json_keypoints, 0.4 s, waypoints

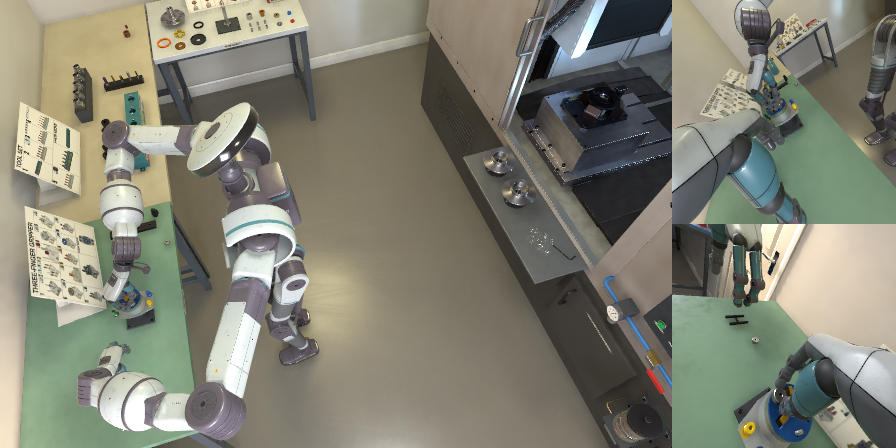R 536 58 157, -1 1 -100, 86 51 0, 3, tips 10 41 154, 32 73 156, 9 55 88. L 543 328 194, 1 0 -100, -7 100 0, 108, tips 21 6 153, 30 -122 155, 6 -122 155. Base. Camera -76 993 1805, -11 -52 -84, -96 28 -5
{"right": {"points": [537.4, 57.4, 276.5, 526.4, 52.6, 156.6, 545.9, 64.2, 156.5], "thumb": [10.4, 41.2, 154.0], "index": [32.5, 73.5, 155.7], "middle": [8.7, 55.1, 87.5]}, "left": {"points": [542.1, 328.2, 313.5, 538.6, 391.7, 193.4, 547.4, 264.0, 193.7], "thumb": [21.5, 6.2, 153.2], "index": [30.1, -122.2, 154.6], "middle": [5.8, -122.2, 154.6]}, "base": [0.0, 0.0, 0.000]}

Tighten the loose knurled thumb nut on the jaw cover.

{"right": {"points": [537.0, 57.3, 276.2, 527.2, 53.1, 156.2, 544.4, 63.4, 156.1], "thumb": [24.1, 45.8, 152.6], "index": [25.1, 68.3, 152.6], "middle": [8.7, 55.1, 87.6]}, "left": {"points": [542.0, 328.1, 313.8, 538.5, 391.5, 193.6, 547.3, 264.1, 194.0], "thumb": [21.6, 6.1, 153.3], "index": [30.1, -122.1, 154.6], "middle": [5.8, -122.5, 154.6]}, "base": [0.0, 0.1, 0.000]}
